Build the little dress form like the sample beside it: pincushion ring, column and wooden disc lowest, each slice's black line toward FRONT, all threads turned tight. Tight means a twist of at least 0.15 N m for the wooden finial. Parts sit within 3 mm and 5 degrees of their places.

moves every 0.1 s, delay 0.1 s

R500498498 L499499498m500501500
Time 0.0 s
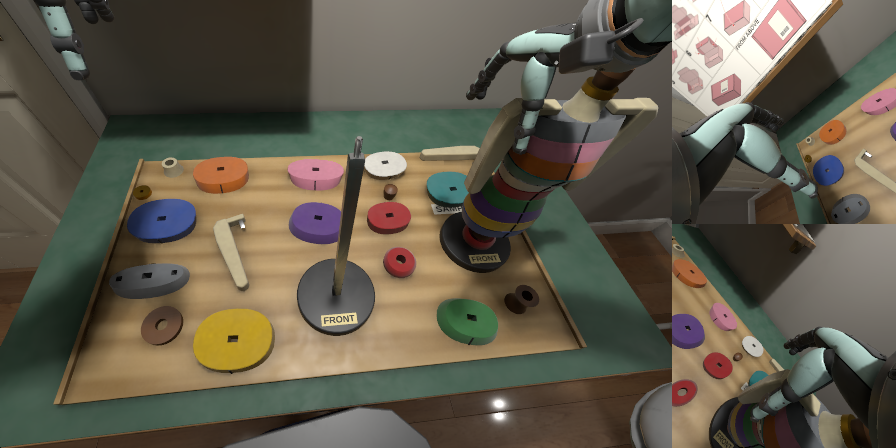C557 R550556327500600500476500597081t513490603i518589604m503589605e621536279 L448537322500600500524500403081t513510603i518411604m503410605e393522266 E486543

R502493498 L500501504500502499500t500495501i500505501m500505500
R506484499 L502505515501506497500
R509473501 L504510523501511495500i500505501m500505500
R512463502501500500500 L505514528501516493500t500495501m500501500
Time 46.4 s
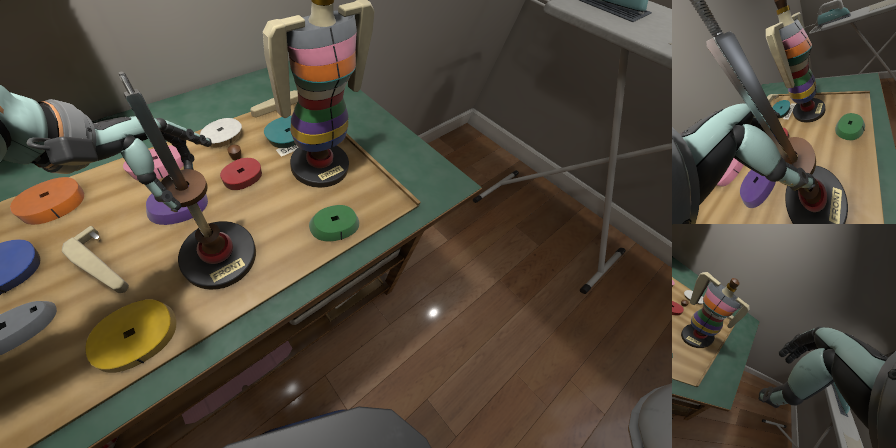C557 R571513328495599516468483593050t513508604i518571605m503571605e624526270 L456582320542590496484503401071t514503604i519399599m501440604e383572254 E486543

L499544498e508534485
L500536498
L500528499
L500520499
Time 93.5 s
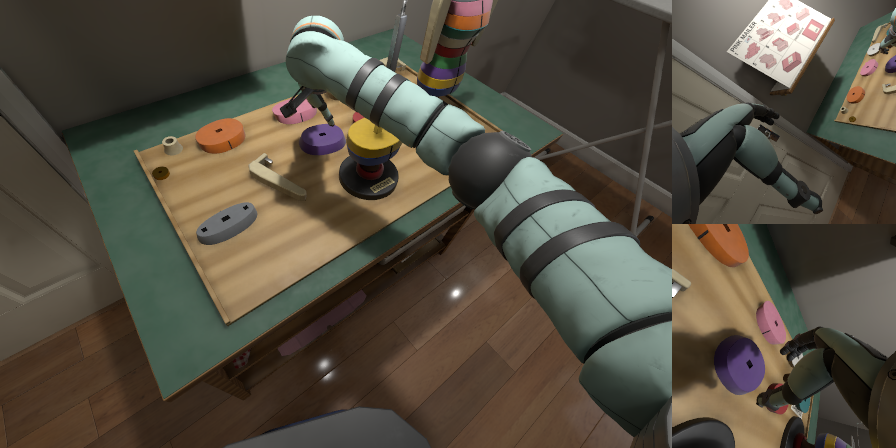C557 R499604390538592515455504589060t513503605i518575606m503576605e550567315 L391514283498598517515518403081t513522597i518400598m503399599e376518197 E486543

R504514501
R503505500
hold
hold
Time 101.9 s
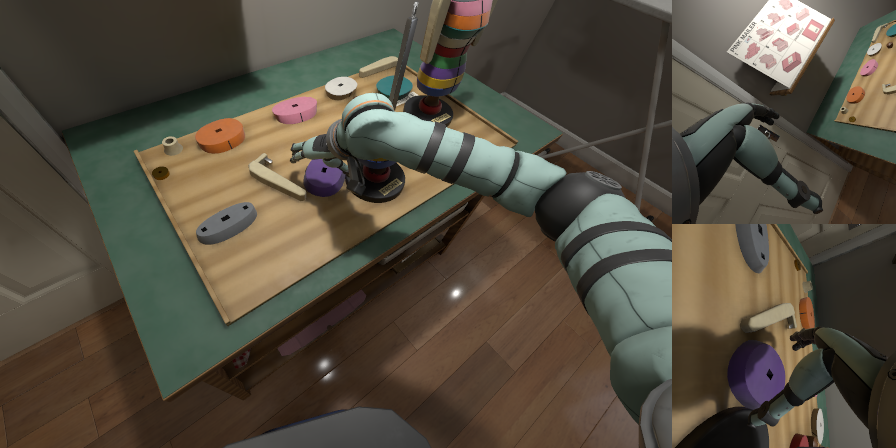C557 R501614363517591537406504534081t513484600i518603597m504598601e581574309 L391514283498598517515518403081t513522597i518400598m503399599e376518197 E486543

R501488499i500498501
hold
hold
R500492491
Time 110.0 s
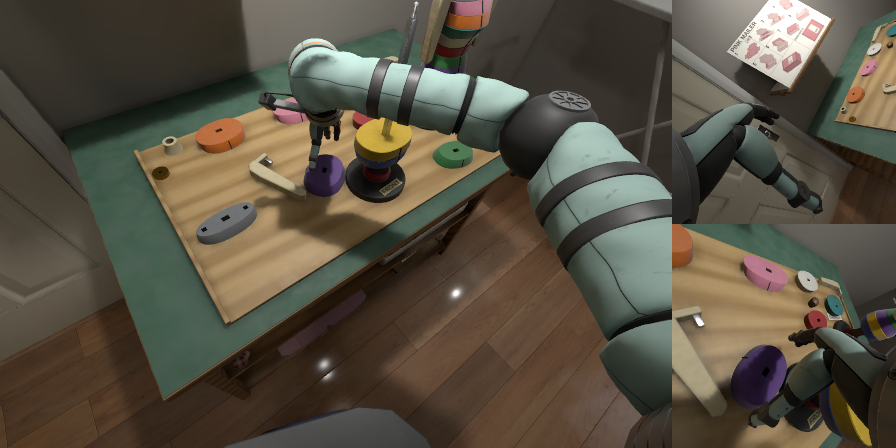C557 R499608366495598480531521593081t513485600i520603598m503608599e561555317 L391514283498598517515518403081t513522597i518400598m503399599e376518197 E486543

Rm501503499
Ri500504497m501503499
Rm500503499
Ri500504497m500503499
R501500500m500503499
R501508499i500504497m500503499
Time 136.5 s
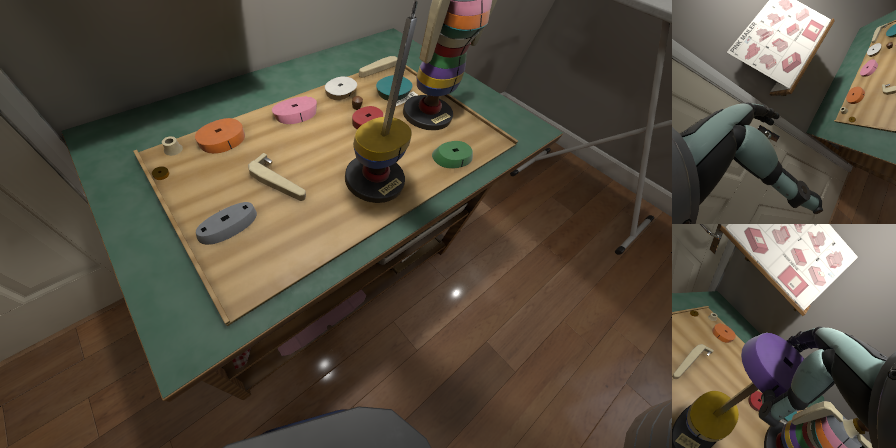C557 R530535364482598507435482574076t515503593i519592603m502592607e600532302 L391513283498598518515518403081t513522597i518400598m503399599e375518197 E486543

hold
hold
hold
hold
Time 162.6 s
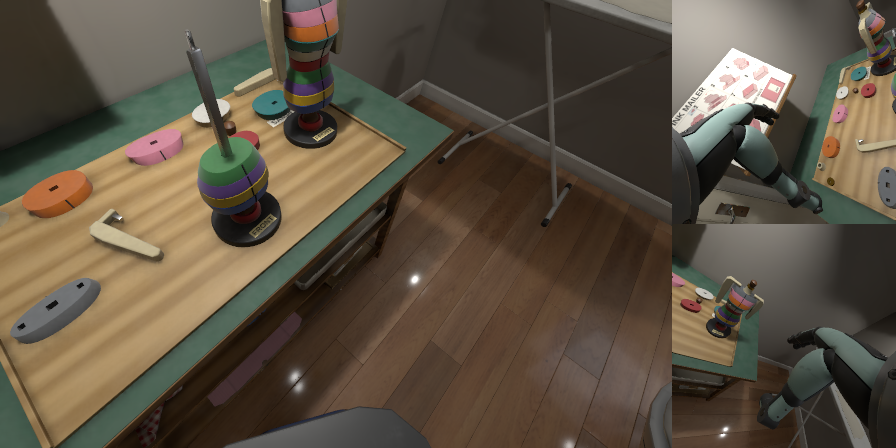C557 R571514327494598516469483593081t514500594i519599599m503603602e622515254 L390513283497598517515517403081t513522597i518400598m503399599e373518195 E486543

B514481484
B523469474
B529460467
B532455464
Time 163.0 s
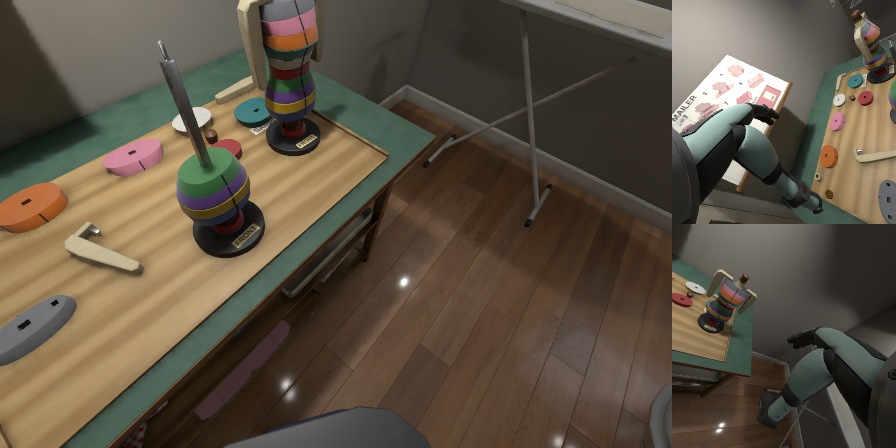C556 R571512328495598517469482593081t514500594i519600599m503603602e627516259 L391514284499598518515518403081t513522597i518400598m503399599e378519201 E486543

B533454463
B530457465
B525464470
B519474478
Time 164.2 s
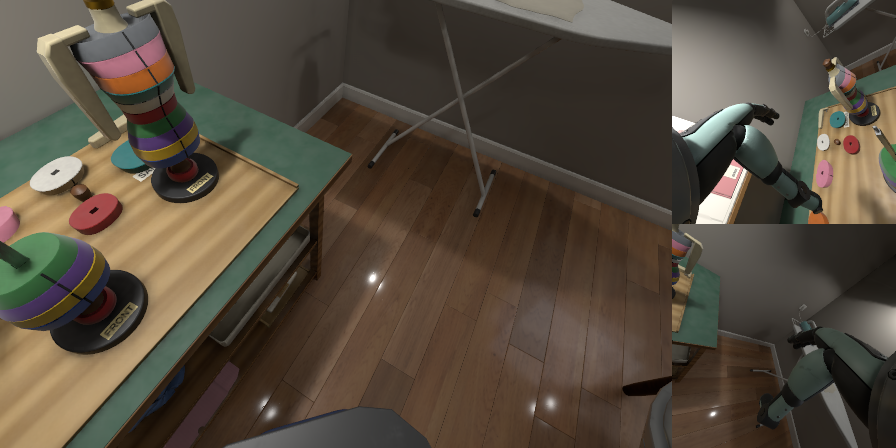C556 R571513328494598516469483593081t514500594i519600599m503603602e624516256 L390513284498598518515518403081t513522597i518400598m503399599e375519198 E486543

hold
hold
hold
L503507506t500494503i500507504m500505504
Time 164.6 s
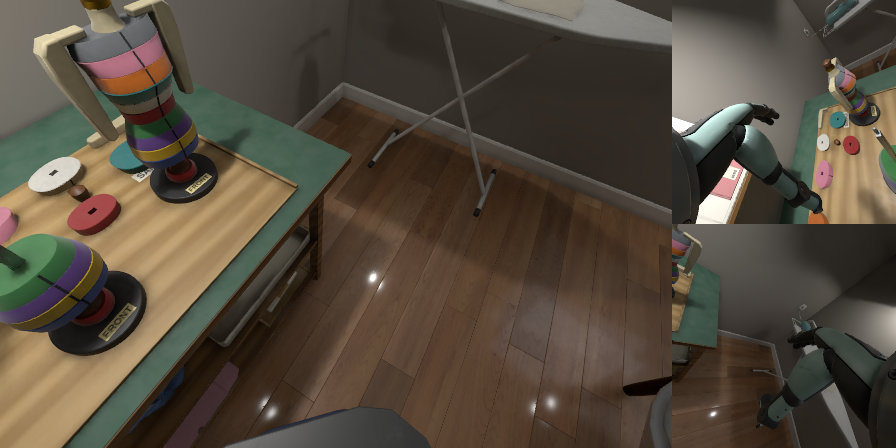C557 R571513328494598517469483593081t514500594i519600599m503603602e624516255 L390513283498598518515518403081t513522597i518400598m503399599e375519197 E486543

L506515514500501500500t500489506i500513507m500511507
L510514518499508502500t500489506i500513507m500512506
L513508519499517503500m500512503
L514504518499522504500t500494502m500506501
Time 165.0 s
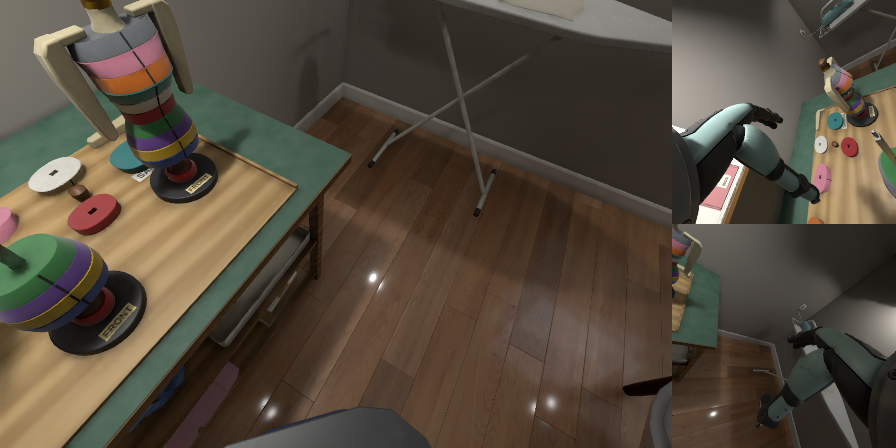C557 R571513328494598516469483593081t514500594i519600599m503603602e624516256 L393518289497599517510517402081t513513602i518410604m503408604e374519201 E486543

L513501516499524505500i500503500m500504500
L511501514499525505500t500497501
L510503514500526506500
L508505514500525506500t500497501i500496499
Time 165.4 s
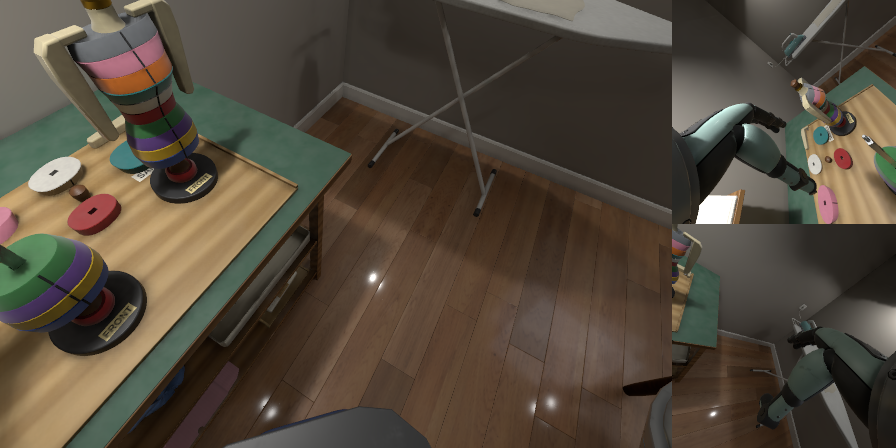C557 R571513328494598516469483593081t514500594i519600599m503603602e624516255 L398520296496599516474514405079t513508604i518418606m503415605e371523213 E486543

L506508515500525505500t500492502i500498500m500502501
L505512515501525505500t500499500i500497499m500501500
L504515515502525505500t500496501i500501500m500502500
L503517516503525505500t500491501i500504501m500504500
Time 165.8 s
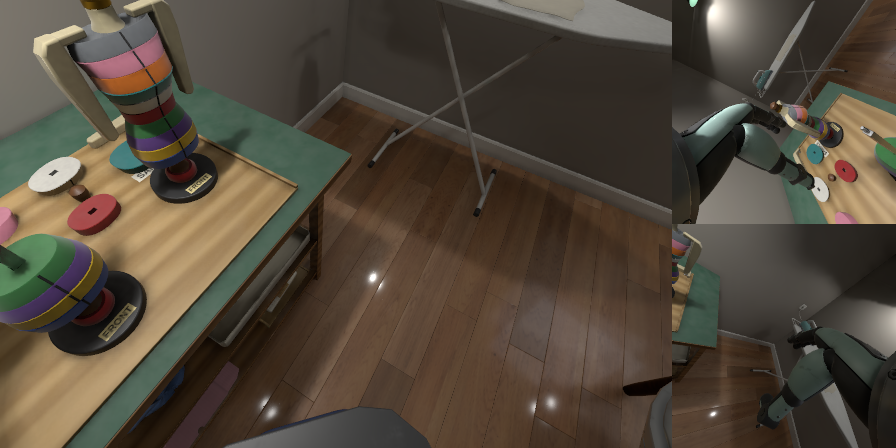C557 R571513328494598516469483593081t514500594i519600599m503603602e624516255 L401524304495598518438511422073t513502606i518416606m503417606e371528224 E486543

L501521517503525505500t500503499i500500499m500499500
L500525517503525505500
L499529517504526505500i500497499
L497533518504526504500t500503499
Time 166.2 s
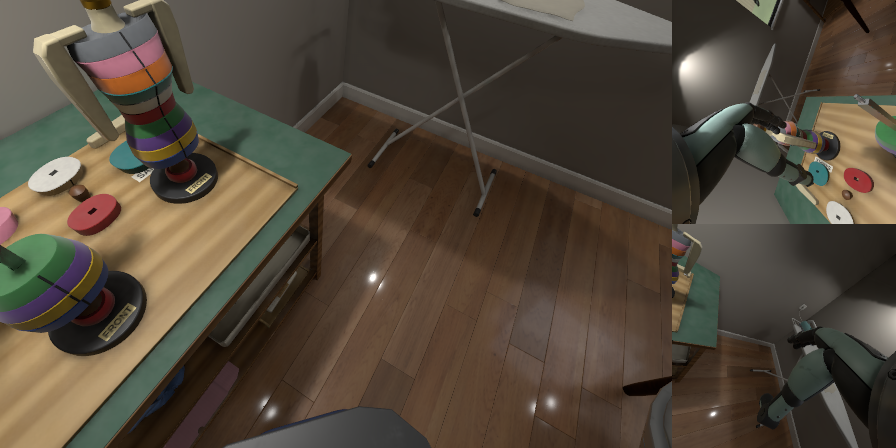C557 R571513328494598516469483593081t514500594i519600599m503603602e624516255 L402534312496597524413508452072t513502605i518418606m503417605e371535234 E486543

L496536519504525504500
L495541520505525503500
L494546520505525503500
L493551519505524503500
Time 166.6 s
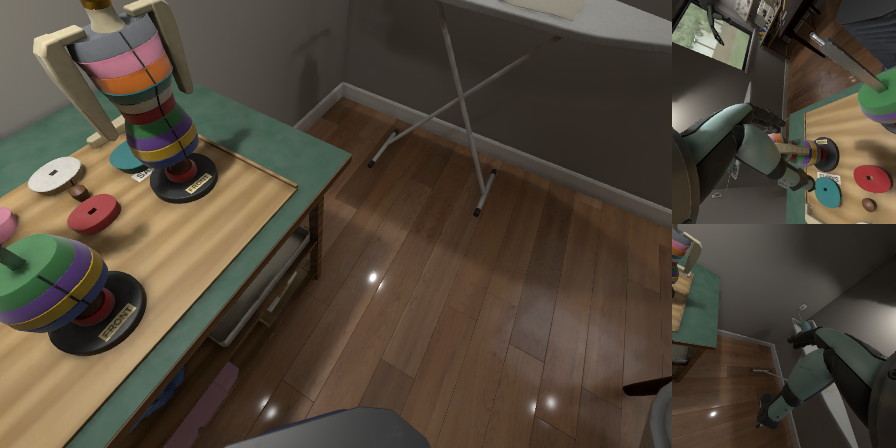C557 R571513327494598516469483593081t514500594i519600599m503603602e624516255 L400551321502595531401505490077t513505604i518416605m503416605e374546245 E486543

L492553518505523503500
L492555517505522502500
L492555516505520501500
L493554513504516501500
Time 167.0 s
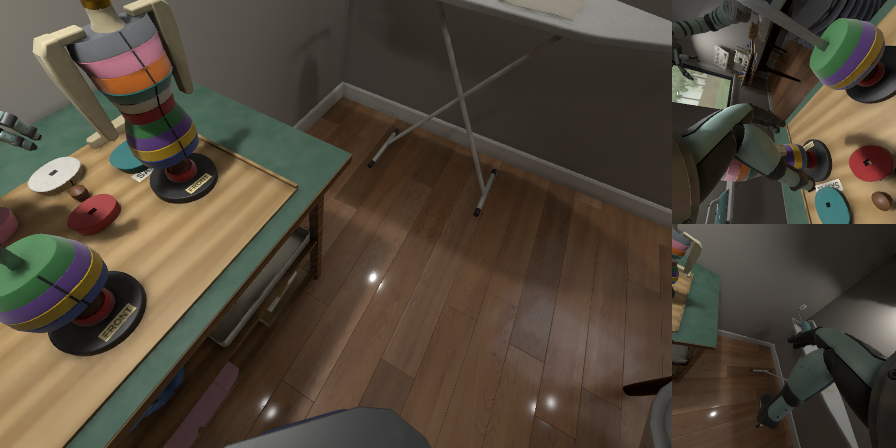C557 R571513327494598516469483593081t514500594i519600599m503603602e624516255 L398575329512593535404502526077t513505604i518416605m503416605e380557255 E486543

L494552510503511501500
L496544506502506501500
L497535503501503501500
L498527501
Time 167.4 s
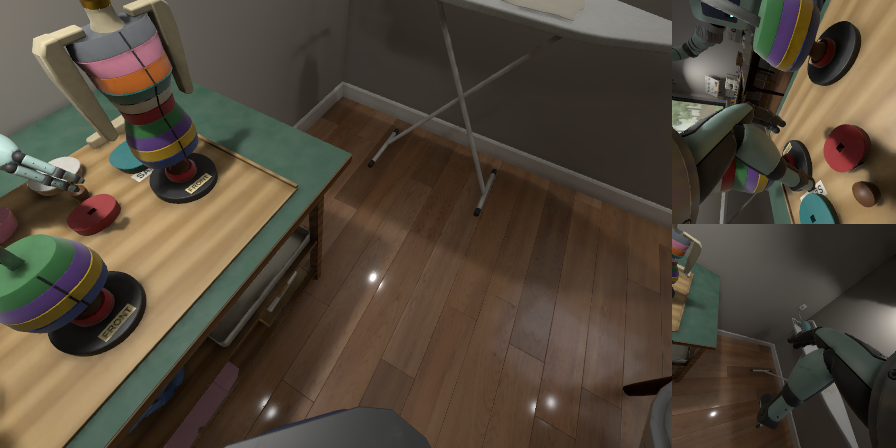C557 R571513327494598516469483593081t514500594i519600599m503603602e624515254 L395598334519591536410501544077t513505604i518416605m503416605e388566263 E486543

L499519500
L500509499500499501500
hold
hold
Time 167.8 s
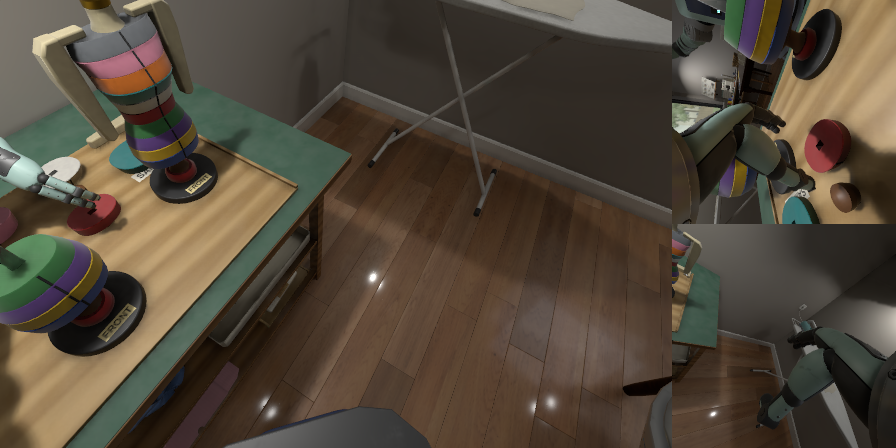C557 R571513327494598516469483593081t514500594i519600599m503603602e624516255 L395608335519591536411501545077t513505604i518416605m503416605e390570264 E486543

hold
hold
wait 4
L501507498
L501517497500499500500
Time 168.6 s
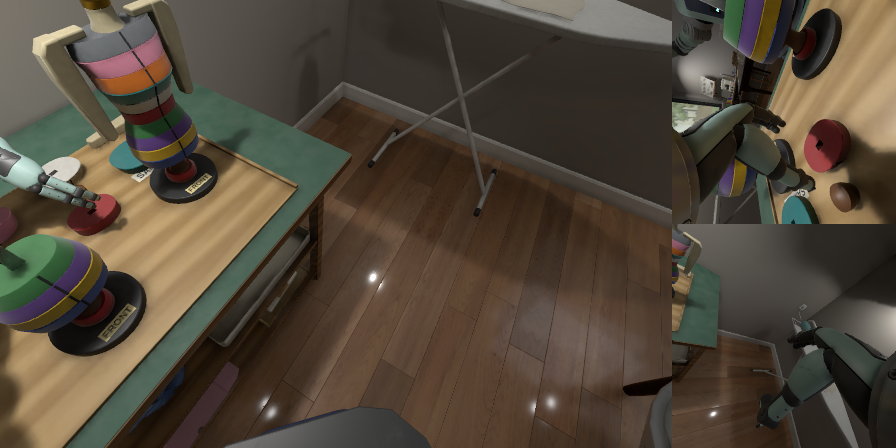C557 R571513327494598516469483593081t514500594i519600599m503603602e624516255 L395607335518591536410500544077t513505604i518416605m503416605e390570264 E486543

L501524498
L501526498500499501500
L501521498
L501514498
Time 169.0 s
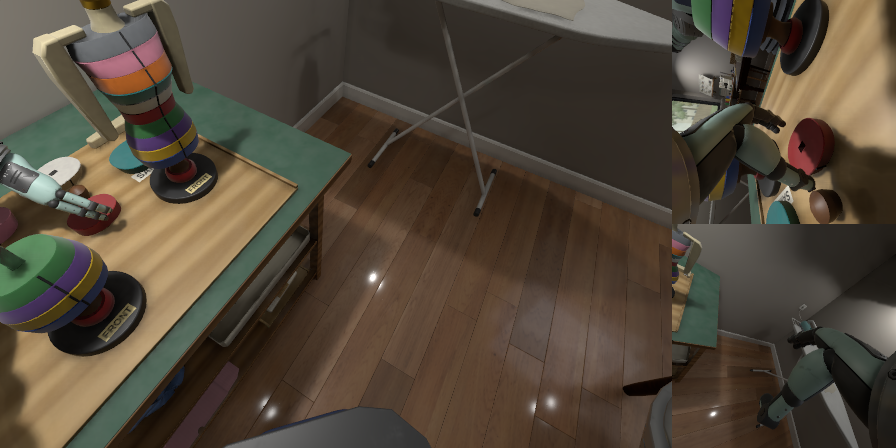C557 R571513327494598516469483593081t514500594i519600599m503603602e624516255 L395616335518591536410500543077t513505604i518416605m503416605e392574264 E486543

L500506498
hold
hold
hold
L500499499t500494500i500505500m500505500
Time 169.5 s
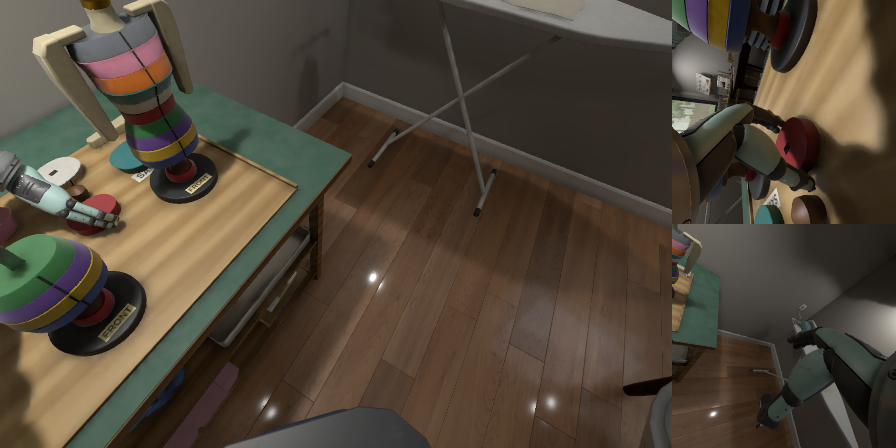C557 R571513327494598516469483593081t514500594i519600599m503603602e624516255 L395622335517592536410500543077t513505604i518416605m503416605e393576264 E486543

L500500499
L501500499t500495500i500504500m500505500
L501499499t500495500i500504500m500505500
Lt500494500i500504500m500505500
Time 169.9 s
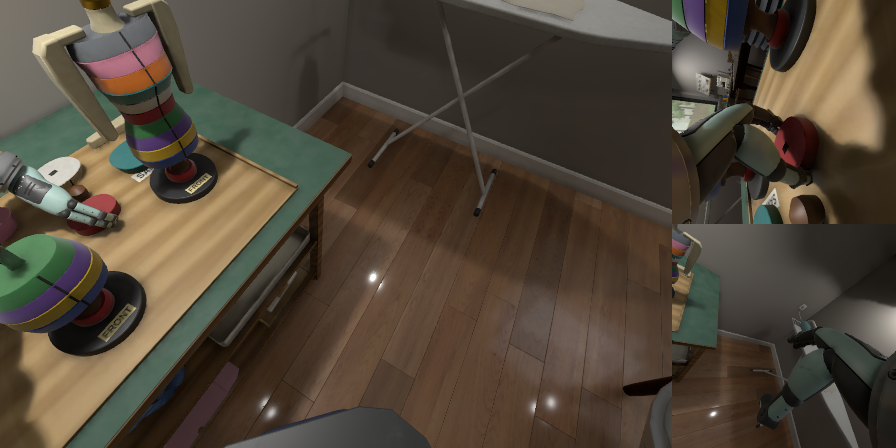C557 R571513327494598516469483593081t514500594i519600599m503603602e624516255 L395622335517592536410500543066t513499604i518421605m503421605e393576264 E486543

Lt500494500i500504500m500505500
Lt500499500i500504500m500500499
Lt500494500i500503500m500502499
Lt500487500i500506500m500504500
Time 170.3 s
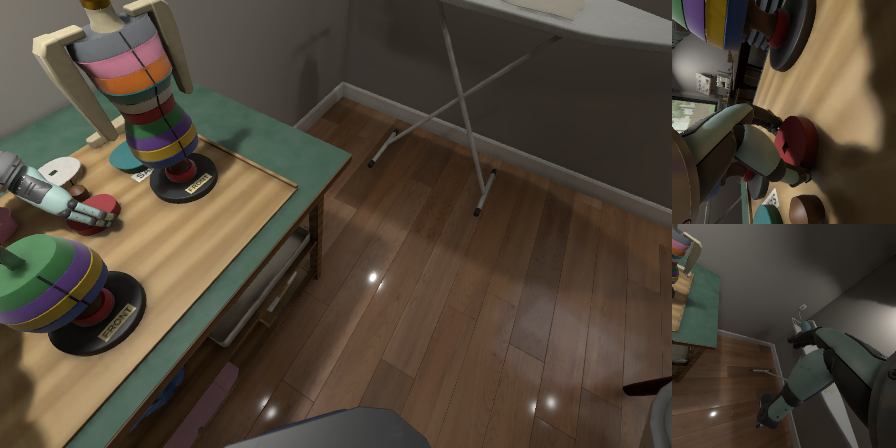C557 R571513327494598516469483593081t514500594i519600599m503603602e624516255 L395623335517592536410500543061t513497604i518424605m503424605e393576264 E486543

Lt500481499i500510500m500506500
hold
Lt501482499i499512500m500508500
hold
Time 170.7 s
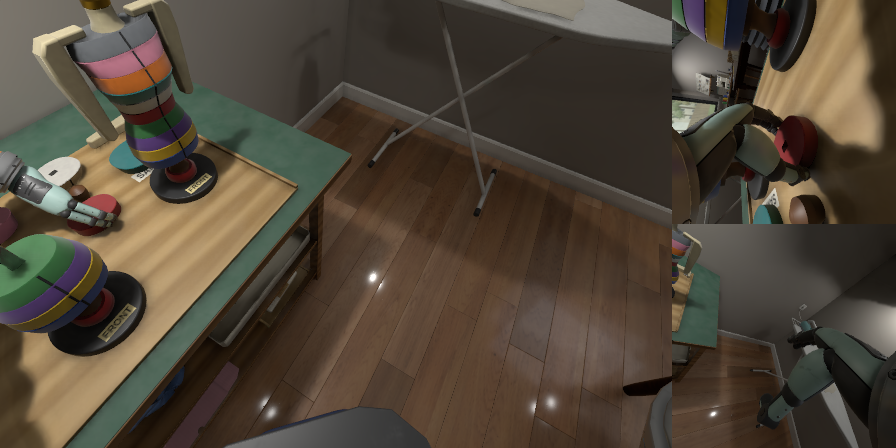C557 R571513327494598516469483593081t514500594i519600599m503603602e624516255 L395622335517592536410500543058t513495604i518424605m503424605e393576264 E486543

hold
L500487498
L500474498501499499500
L499464495501495499500
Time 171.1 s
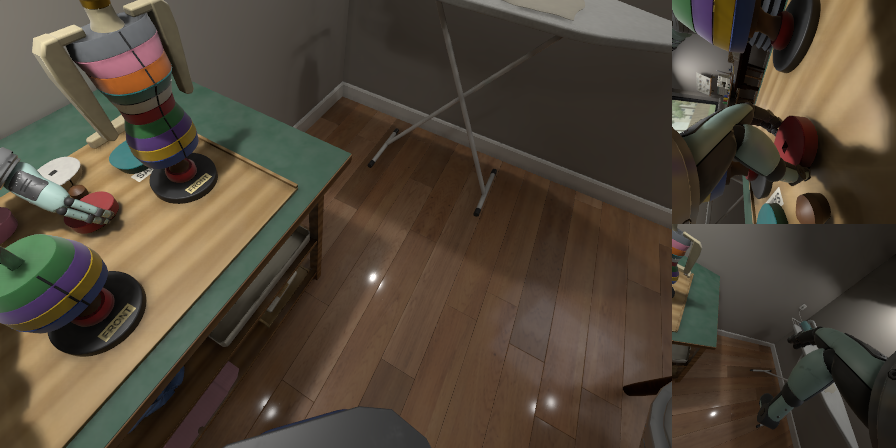C557 R571513327494598516469483593081t514500594i519600599m503603602e624516254 L395619335517591537410500543058t513495604i517425605m503425606e393575264 E486543

L497459491500490500500
L494457486500483500500
L492457481500477499500
L491458478500475499500
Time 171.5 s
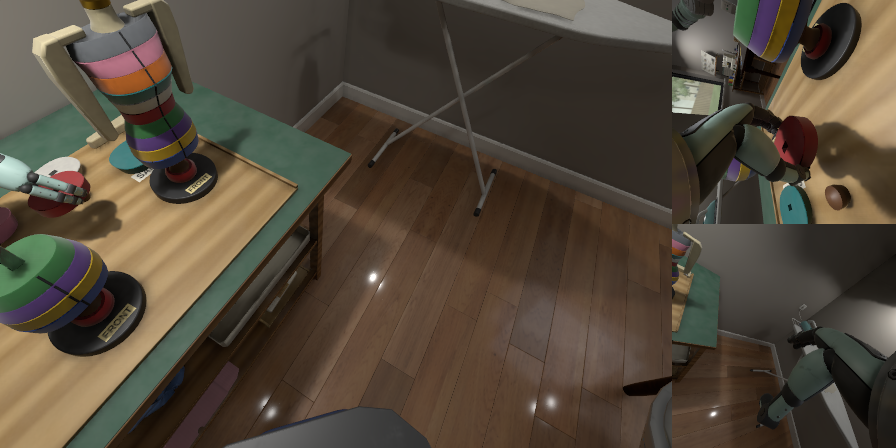C557 R571513327494598516469483593081t514500594i519600599m503603602e624516254 L393602331509591540403499524058t513495604i517425605m503425606e384573254 E486543

L491458476500475499500
L490459475500475499500e478479461
L490459475500475499500e482476462
L490458475500475499500
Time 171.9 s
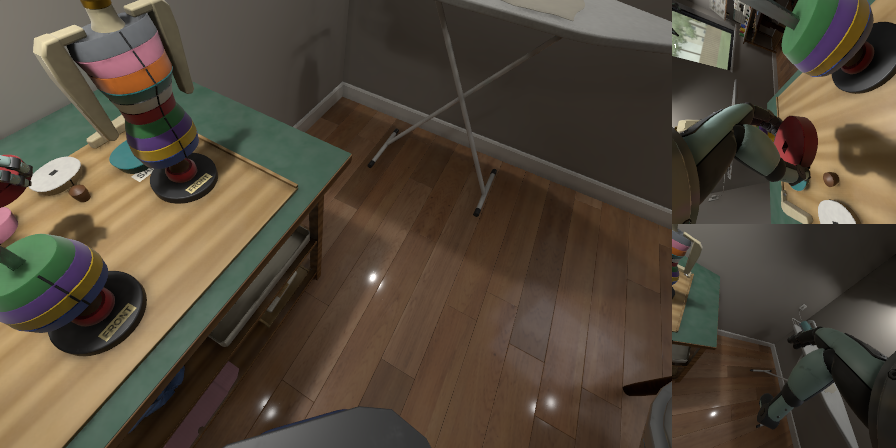C557 R571513327494598516469483593081t514500594i519600599m503603602e624516255 L388584321493591540401499485058t513495604i517425605m503425606e373567236 E486543

L490458475500475499500
L490459475500475499500
L490458475500475499500
L491458475500475500500
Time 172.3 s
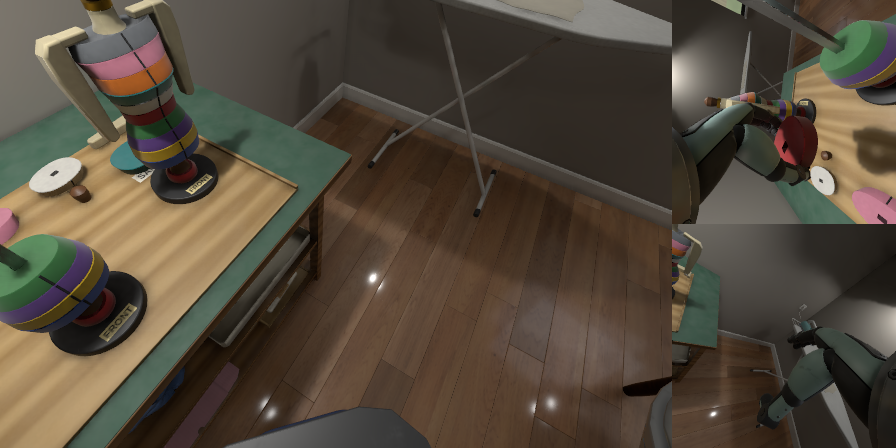C556 R571513328494598516469483593081t514500594i519600599m503603602e624516255 L383566310479591535414500449058t513495604i517425605m503425606e367554220 E486543

L491458476500475500500
L492459476500475500500e506468477
L493460476500475500500
L493461477500475500500
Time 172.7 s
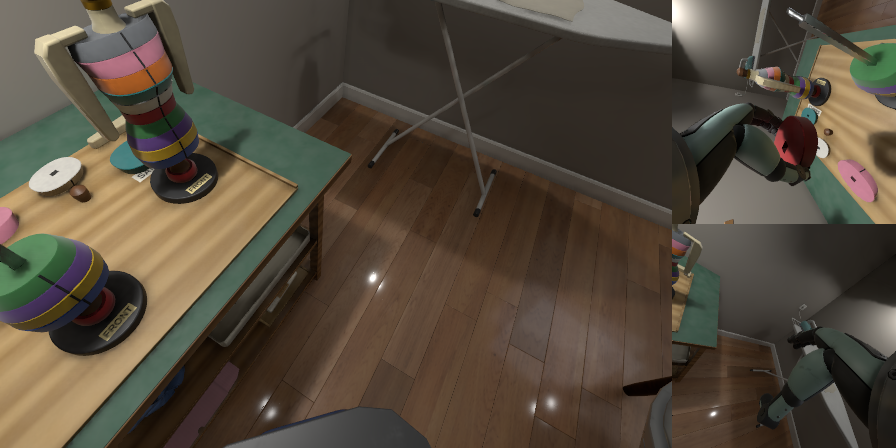C557 R571513328494598516469483593081t514500594i519600599m503603602e624516255 L379548300467591525440500420058t513495604i517425605m503425606e368536206 E486543

L492462478500475500500
L493466479500476500500t499482499i500511500
L494470481500477500500
L496476484499481500500
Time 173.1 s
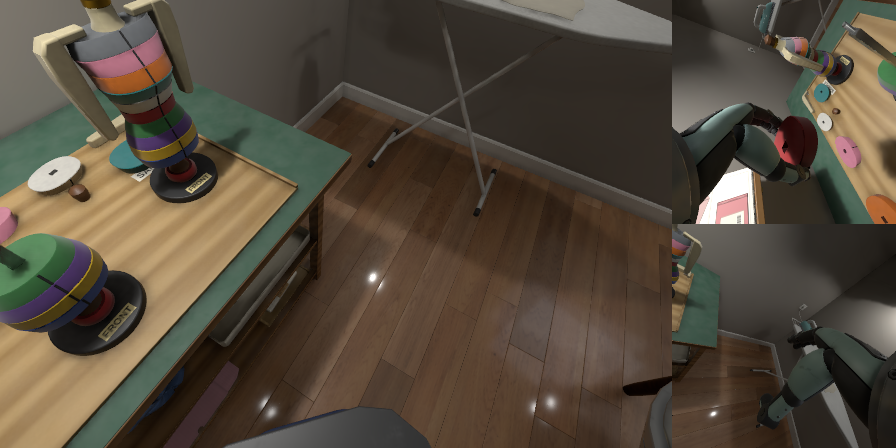C557 R571513328494598516469483593081t514500594i519600599m503603602e624516255 L376534292461591513469501405058t513495604i517425605m503425606e370531203 E486543

L497482487499485500500
L497488490500488500500
L498490493500490500500
L499494495500494500500
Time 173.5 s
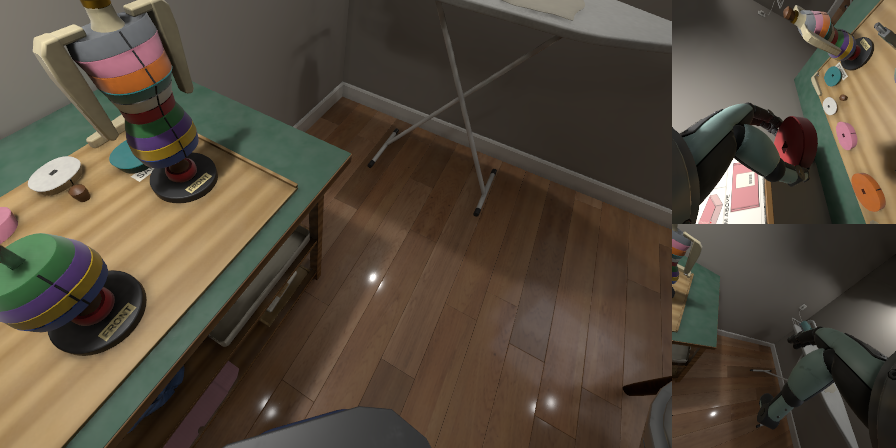C557 R571513328494598516469483593081t514500594i519600599m503603602e624516255 L374526286460591503495500400058t512495604i518425605m503425606e372526203 E486543

Lt502482499
hold
hold
hold
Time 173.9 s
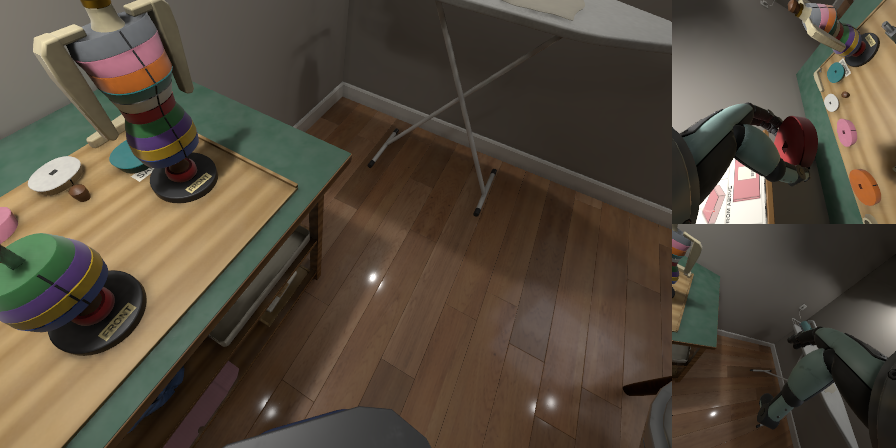C557 R571513328494598516469483593081t514500594i519600599m503603602e624516255 L374525285459591501498500400058t513495604i518425605m503425606e372525203 E486543

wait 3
B502498502
B507491509
L501499500 B515481519
B522472529
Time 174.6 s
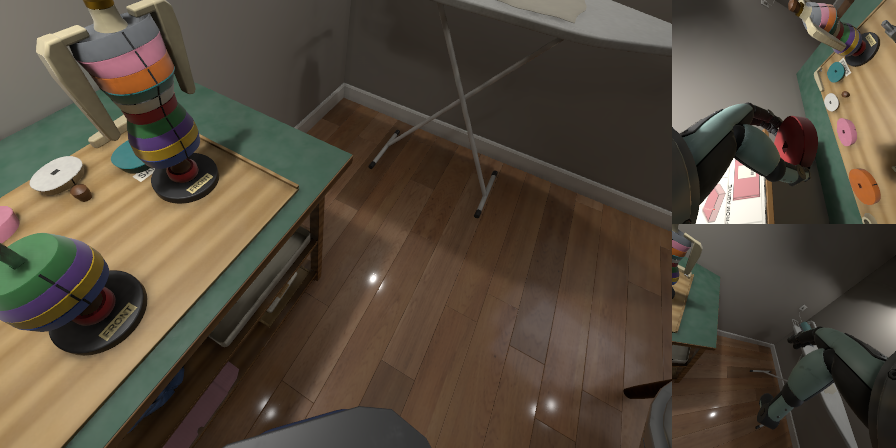C556 R571512328495598517469482593081t514500594i519600599m503603602e625516257 L374526285460592501498501400058t513495604i518425605m503425606e373525204 E486543

L506498505 B529465537
B535459544
B538455549
B540453552
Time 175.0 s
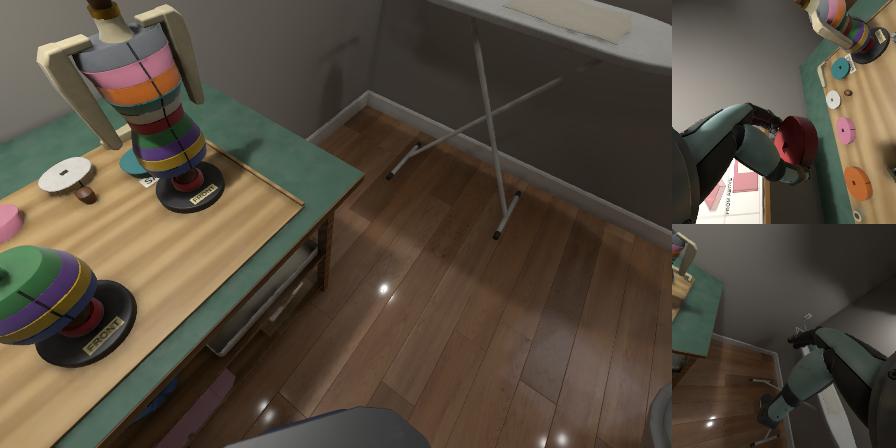C556 R571513328494598517469482593081t514500594i519600599m503603602e624516257 L374525285459591501498500400058t513495604i518425605m503425606e372524204 E486543

B541452552
B540453550
B537456547
B533461542
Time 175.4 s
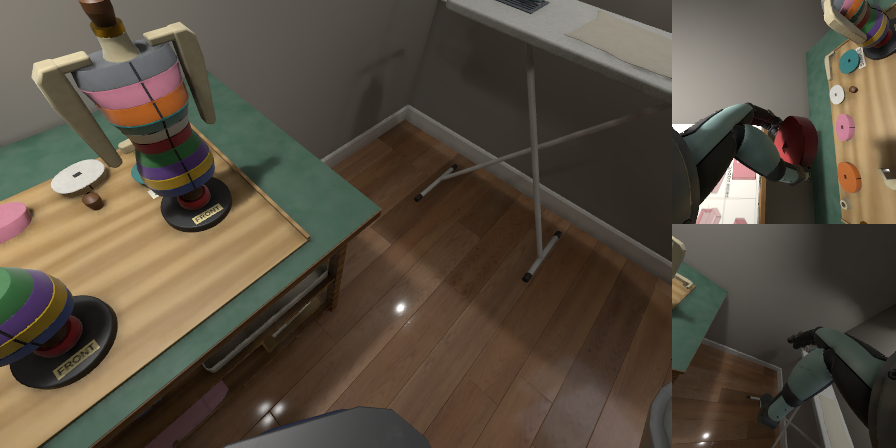C557 R571513328494598516469483593081t514500594i519600599m503603602e624516256 L374526285459591501498500400058t513495604i518425605m503425606e372525203 E486543

B526468534
B519477525
B512486516
B505493507
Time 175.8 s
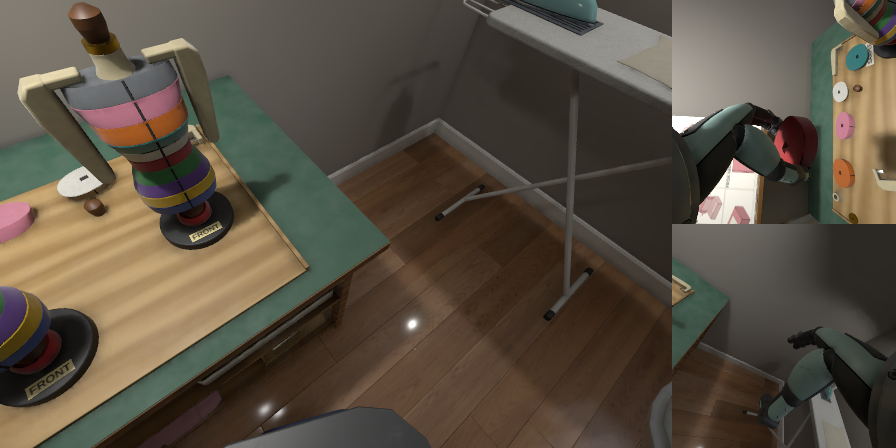C557 R571513327494599516469483594081t514500594i519600599m503603602e623515254 L374525284459591501498500400058t513495604i518425605m503425606e371525202 E486543

B503493506
B506484514
B511472525
B516462533
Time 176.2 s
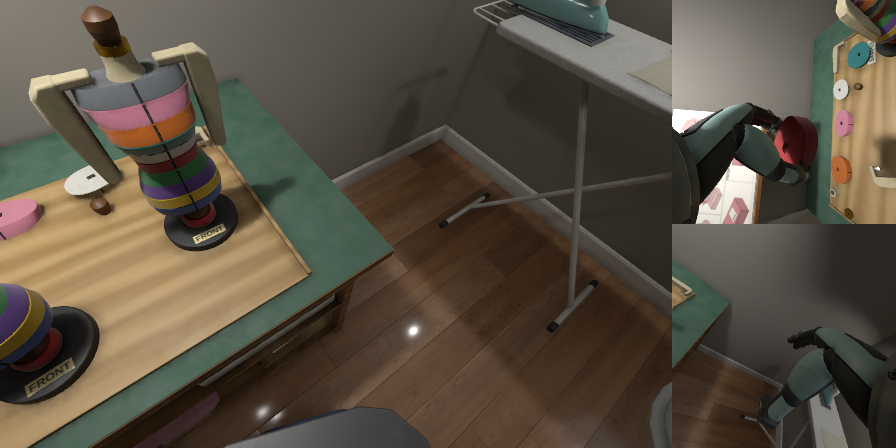C556 R571512327495598517469482593081t514500594i519600599m503603602e626516257 L374526285460592502498501400058t513495604i518425605m503425606e374525205 E486543

B520454540
B523448546
B525444550
B526442551
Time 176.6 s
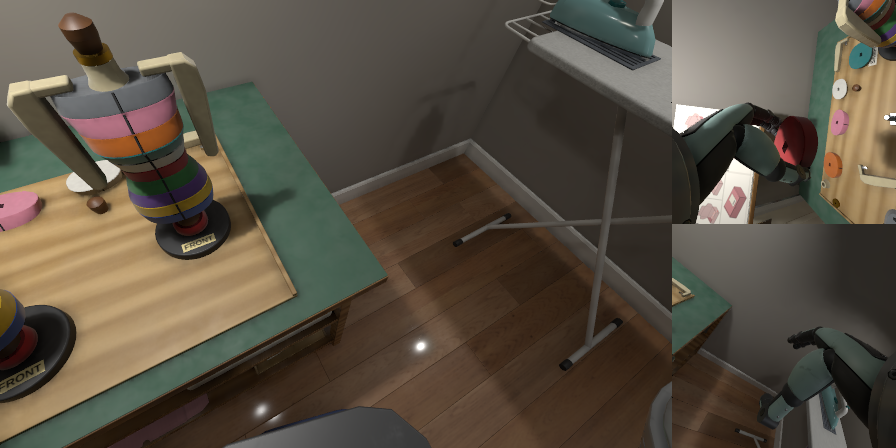C557 R571513328494598516469483593081t514500594i519600599m503603602e624516256 L374525285459591501498500400058t513495604i518425605m503425606e372524203 E486543

B526443551
B525446549
B522450545
B518457539
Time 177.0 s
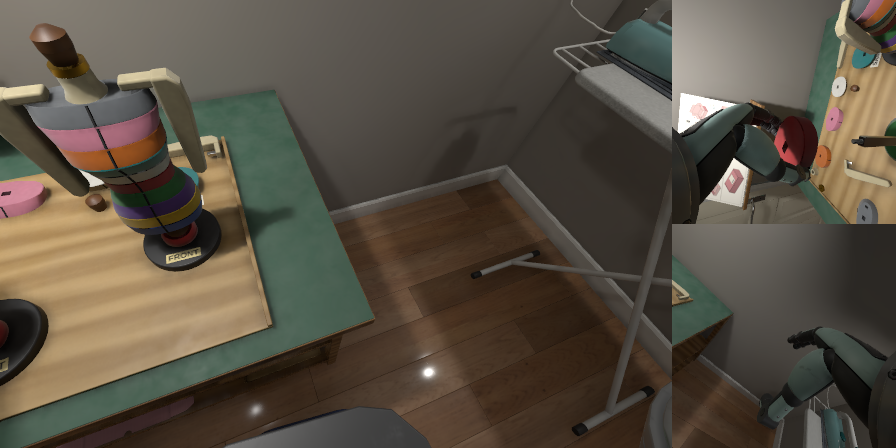C557 R571513328494598516469483593081t514500594i519600599m503603602e623516256 L374525285459591501498500400058t513495604i518425605m503425606e371525203 E486543

B515465531
B511475521
B506486512
hold
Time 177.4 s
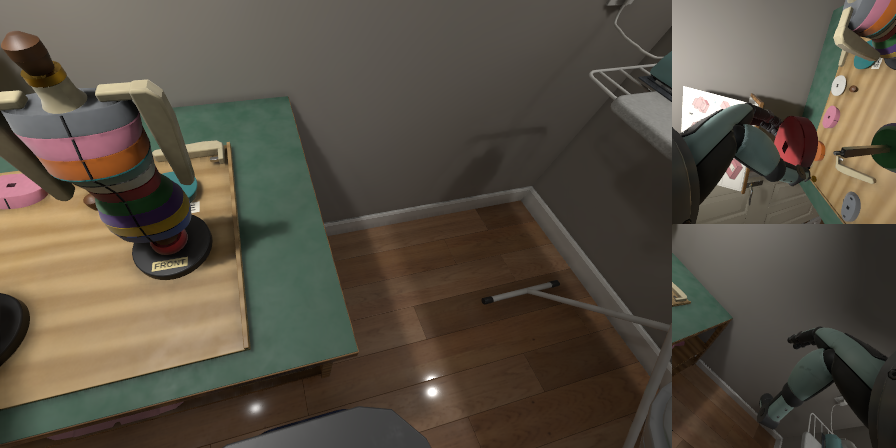C557 R571513327494598516469483593081t514500594i519600599m503603602e623516255 L374525285459591501498500400058t513495604i518425605m503425606e371525202 E486543

hold
hold
hold
hold
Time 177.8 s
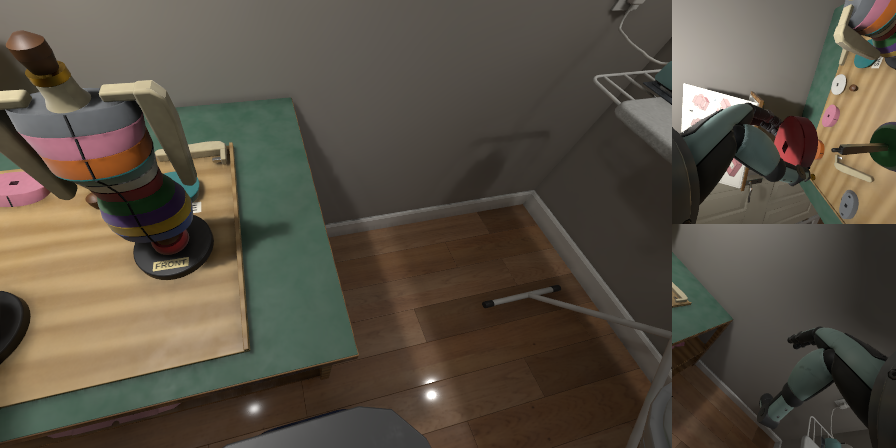C557 R571513327495598517469483593081t514500594i519600599m503603602e624516256 L374526285460591501498501400058t513495604i518425605m503425606e372525204 E486543

E501500
E514496
E539488
E572477
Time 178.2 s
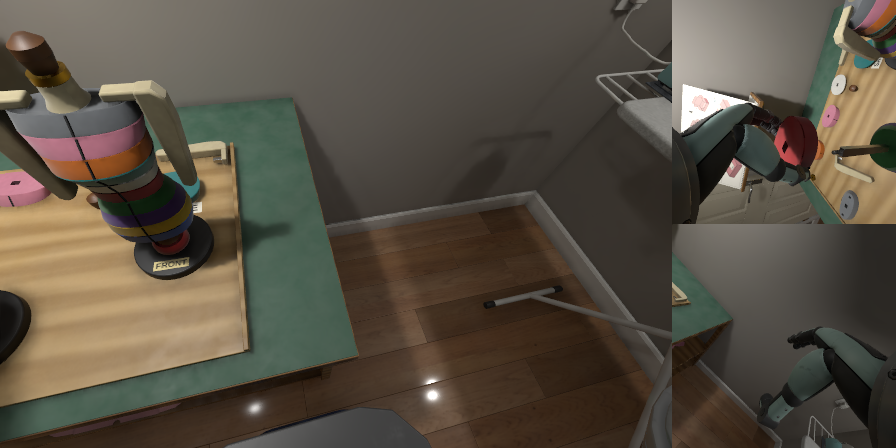C557 R572513327494598516470483594081t514500594i519600599m503603602e624516254 L375526287459591501497500400058t513495604i518425605m503425606e371525205 E486543

E604467
E629460
E643455
E645454
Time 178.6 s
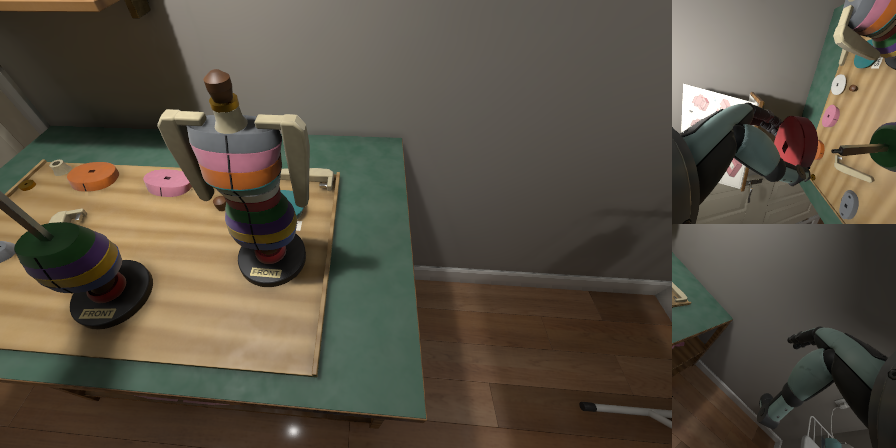C551 R598515299500598517500483598081t514500594i519600599m503603602e626517214 L398527320462591514467500406058t513495604i518425605m503425606e370527243 E504537

E636457
E615464
E584474
E549485
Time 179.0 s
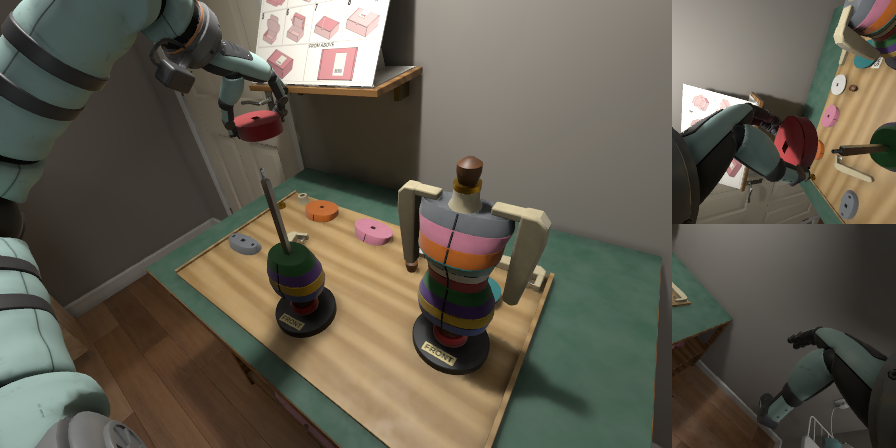C535 R619520221511598514561483577081t514500594i519600599m503603602e588523137 L475533362479591534415500447058t513495604i518425605m503425606e406532319 E543525

hold
hold
hold
hold
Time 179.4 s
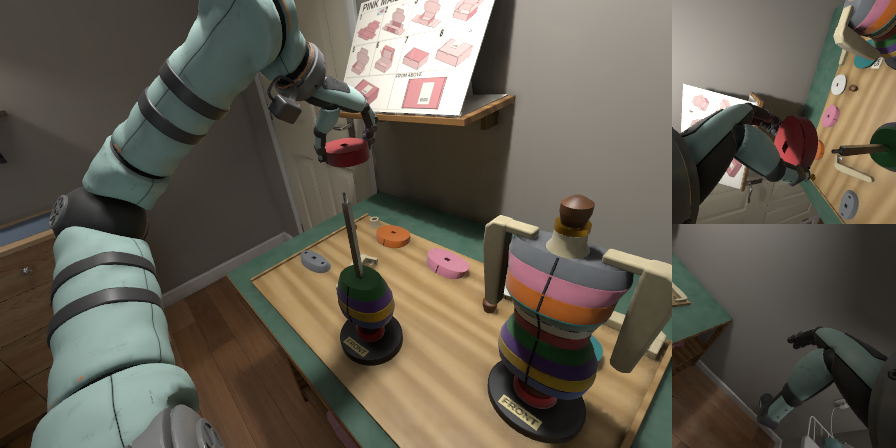C530 R616522201513598512573483566081t514500594i519600599m503603602e571524124 L497534364485591538408500462058t513495604i518425605m503425606e422534333 E553522

hold
hold
L496496498500495500500
L494494497500489500500
L493496496500485500500
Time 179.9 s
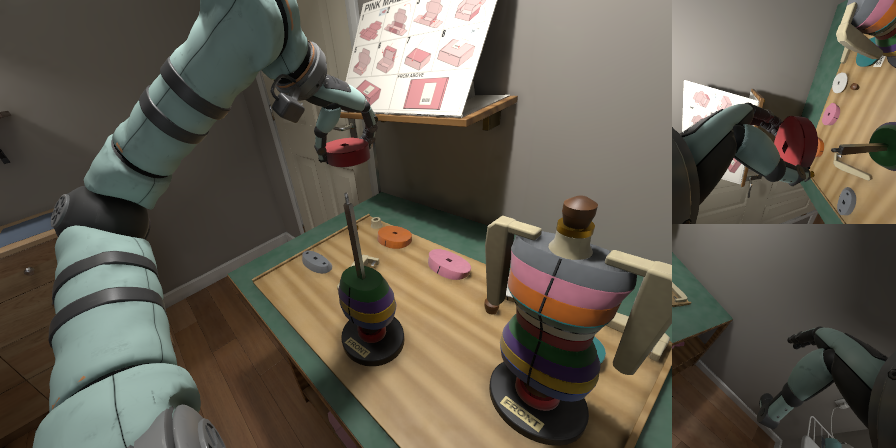C530 R616522201513598512573483566081t514500594i519600599m503603602e571524123 L497534364483591537410500457058t513495604i518425605m503425606e422533333 E553522

L493501495500483500500
L495511494500484500500
L498519495500487500500
L499520496500492501500
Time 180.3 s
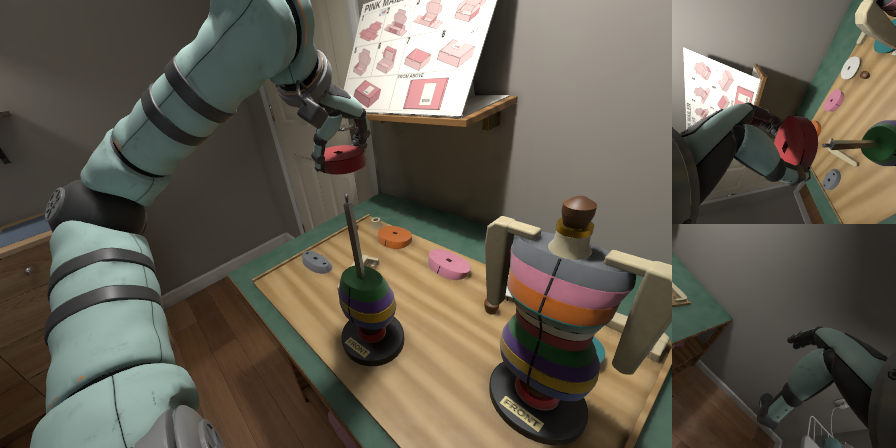C530 R616522201513598512573483566081t514500594i519600599m503603602e571524123 L495536362475591532421500439058t513495604i518425605m503425606e423531332 E553522

L499516497500496500500
L499508498500499500500
L499502499
hold
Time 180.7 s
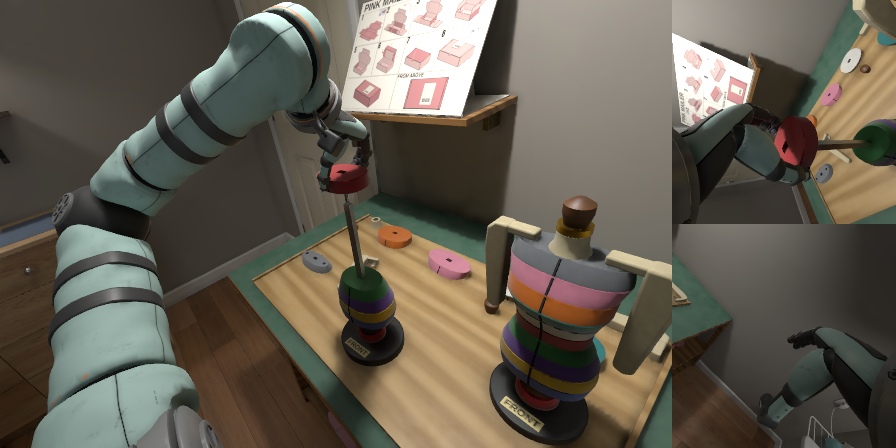C530 R616522201513598512573483566081t514500594i519600599m503603602e571524123 L495543361472591530426500433058t513495604i518425605m503425606e422533333 E553522

hold
L499504499501501500500
L499509499502502501500
L499512499
L499511500501501500500
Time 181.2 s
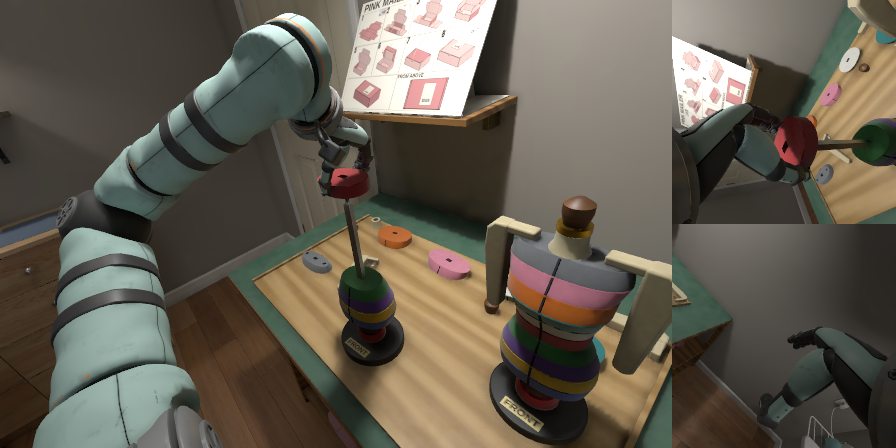C530 R616522201513598512573483566081t514500594i519600599m503603602e571524123 L495545361472591532425500434058t513495604i518425605m503425606e422535334 E553522

L499506499
hold
hold
L499498499
